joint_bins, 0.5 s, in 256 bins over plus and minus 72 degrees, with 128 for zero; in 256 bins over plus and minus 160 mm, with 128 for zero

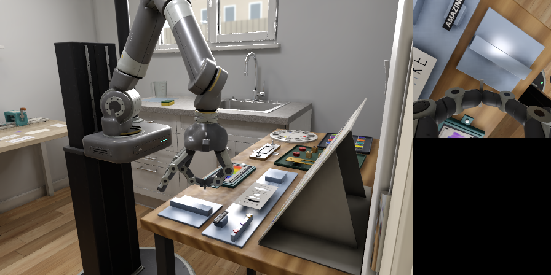R joints -27 22 -46 122 4 53 107, 475 -111 52, -4 -3 -100, -87 -48 5, 0, tips 0 -13 158, 30 110 168, 0 8 161, -30 110 168. Torso joints 696. Camera 864 -718 379, -51 82 -26, 85 52 -2

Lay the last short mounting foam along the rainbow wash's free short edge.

115 117 143 138 110 119 97 0 128 128 128 128 128 128 128 128 128 128 128 128 128
